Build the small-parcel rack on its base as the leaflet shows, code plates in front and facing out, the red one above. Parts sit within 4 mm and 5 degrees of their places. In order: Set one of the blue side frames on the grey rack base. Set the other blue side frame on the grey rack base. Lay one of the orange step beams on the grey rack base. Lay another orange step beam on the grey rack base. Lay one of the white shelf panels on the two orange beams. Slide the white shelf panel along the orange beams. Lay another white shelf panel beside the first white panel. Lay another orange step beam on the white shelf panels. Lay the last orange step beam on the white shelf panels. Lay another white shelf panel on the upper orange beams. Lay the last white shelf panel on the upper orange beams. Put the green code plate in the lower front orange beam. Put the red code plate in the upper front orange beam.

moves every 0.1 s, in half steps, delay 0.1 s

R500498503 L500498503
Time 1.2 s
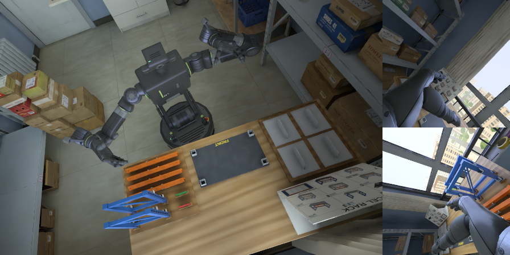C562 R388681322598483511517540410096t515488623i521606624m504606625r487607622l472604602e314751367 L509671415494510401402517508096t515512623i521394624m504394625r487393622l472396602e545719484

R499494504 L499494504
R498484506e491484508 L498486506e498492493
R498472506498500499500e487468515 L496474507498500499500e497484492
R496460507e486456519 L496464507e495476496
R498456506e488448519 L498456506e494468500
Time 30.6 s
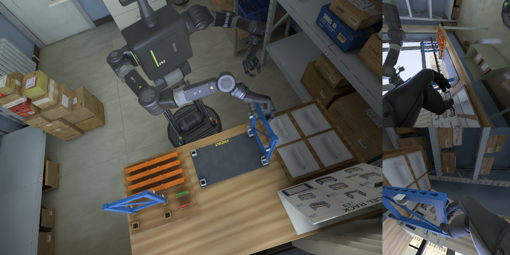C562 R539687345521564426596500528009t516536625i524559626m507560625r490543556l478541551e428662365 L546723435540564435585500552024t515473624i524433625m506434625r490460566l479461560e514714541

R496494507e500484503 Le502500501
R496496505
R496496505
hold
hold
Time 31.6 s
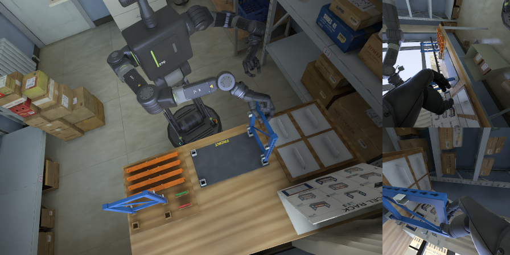C562 R539687347522564426596501529009t515536625i524559626m507560625r490543556l478541551e428660365 L546723435540564435585500552024t515473624i524433625m506434625r490460566l479461560e515714541

R497498500
R496500499
hold
R497498500
R497502500
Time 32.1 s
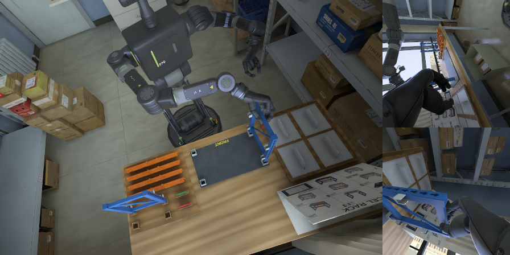C562 R539688346522564426596501529009t515536625i524559626m507560625r490543556l478541551e428660365 L546723435540564435585500552024t515473624i524433625m506434625r490460566l479461560e515714541

R497508500
R497512500
R496512502
R496508502
hold
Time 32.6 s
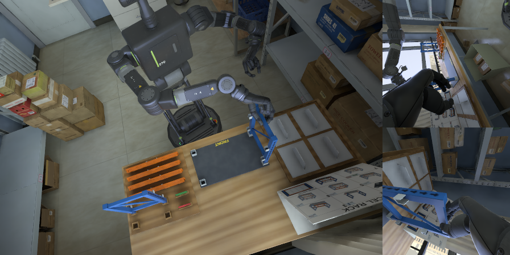C562 R539691346522564426596501529009t515536625i524559626m507560625r490543556l478541551e428662365 L546723435540564435585500552024t515473624i524433625m506434625r490460566l479461560e515714541

hold
hold
R497498500
R497502497501500498500
R497510495503500500500
R494514492504500498500
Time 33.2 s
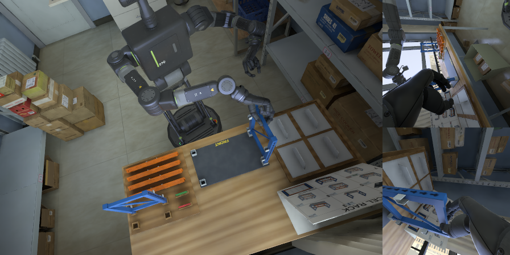C562 R539693346522564427596500529009t515536625i524559626m507560625r490543556l478541551e428663365 L546723435540564435585500552024t515473624i524433625m506434625r490460566l479461560e515714541

R495512493
R495508496
hold
hold
R497498500502500501500t500513496i499492497m499495498
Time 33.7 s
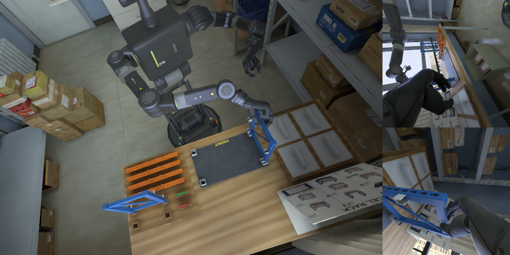C562 R539696344522565428596499529009t515536625i524559626m507560625r490543556l478541551e427665364 L545723435540564435585500552024t515473624i524433625m506434625r490460566l479461560e515714541

Rt500504499i500497499m500498499
Rt500499500i500501500m500501500
Rt500499500i499501500m500501500
Rt500499500i499502500m500502500
Rt500498500i500502500m500502500
Rt500494500i500506500m500505500r500499501l500499501
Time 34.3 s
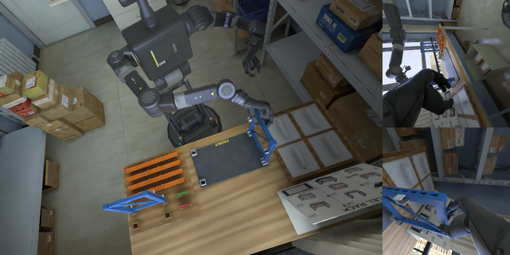C562 R539696345522566428596499529014t515533625i524562626m506562625r490543556l478541551e428665365 L545723436540564435585500552024t515473624i524433625m506434625r490460566l479461560e515714541

Rt500490499i500510499m500510500r500499502l500499504
Rt500491499r500498506l500499503
Rm500504500r500499504l501499506
Rt500498500i500501500r500499506
Rr500499505l501499504
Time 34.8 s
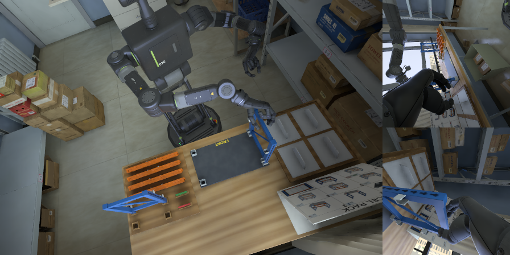C562 R539696345522566428596499529034t515523624i524572625m506571625r490541561l478540557e428665365 L545723436540564435585500552024t515473624i524433625m506434625r490460566l479461560e515714541

Rr500499503
Rr500500502
hold
R497492500
R497484500
R497472500
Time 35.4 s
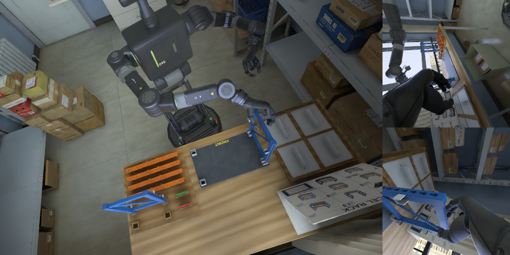C562 R539695344522566428596499529034t515522624i524571625m506571625r490540566l479539560e428665365 L545723436540564435585500552024t515473624i524433625m506434625r490460566l479461560e515714541

R496462499
R488452495503502500500
R477446487506508500500
R456452475511516502500e478464489
R435462465519522503500
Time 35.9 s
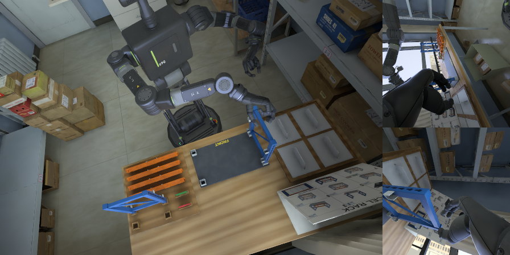C562 R536685343519568429597499525034t515522624i524571625m506571625r490540566l479539560e426660364 L546723436540564435585500552024t515473624i524433625m506434625r490460566l479461560e515714541

R410476451523530504500
R391486439527536502500
R381494433530538502500
R376496432531538501500e420496464
R374498432531540498500e414498467
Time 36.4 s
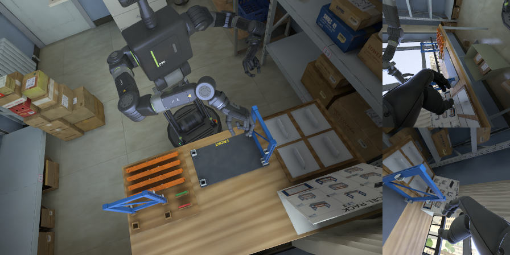C562 R510681330500583444600498497034t515522624i524571625m506571625r490540566l479539560e412656356 L545723435540564435585500552024t515473624i524433625m506434625r490460566l479461560e515714541

R376496432530540497500e415502473
R374498432531540495500e413508477
R374496432529538494500e414506483
R372500430529538491500e413506487
R372496430529540488500
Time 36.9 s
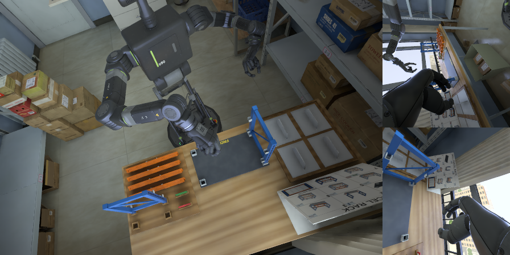C562 R478681314489595469593498463034t515522624i524571625m506571625r490540566l479539560e389657349 L545723435540564435585500552024t515473624i524433625m506434625r490460566l479461560e514714541

R372496430527540487500
R371500429526540486500
R372500430524538484500
R371500432524538481500e417508512
R371502435521538479500
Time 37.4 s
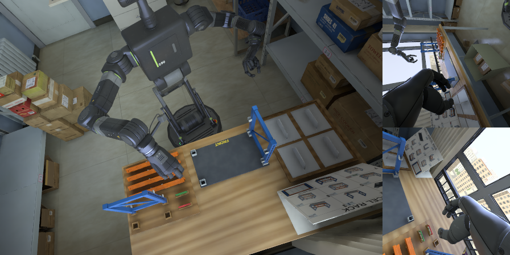C562 R446681297497600495575499433034t515522624i524571625m506571625r490540566l479539560e366661349 L545723435540564435585500552024t515473624i524433625m506434625r490460566l479461560e514714541

R368506432518540479500
R370508433517540478500
R372508433517540475500
R377510437515536476500
R387514444511534478500
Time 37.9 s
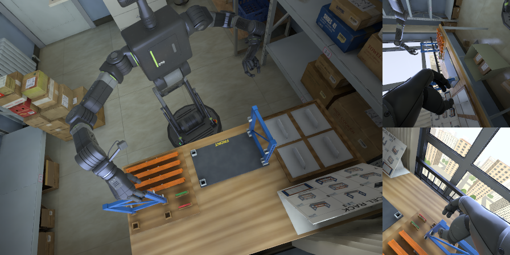C562 R413683281519598509547499412034t515522624i524571625m506571625r490540566l479539560e348664354 L545723435540564435585500552024t515473624i524433625m506434625r490460566l479461560e514714541

R411516456507528483500
R433516468506522487500e474502512
R461514481504512493500
R481510488501506496500
R495506496
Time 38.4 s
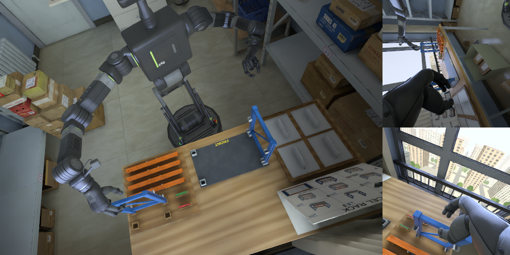C562 R396687272533594510530500404034t515522624i524571625m506571625r490540566l479539560e340666357 L545723435540564435585500552024t515473624i524433625m506434625r490460566l479461560e515714541

hold
hold
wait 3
R503498500
R506500500
hold
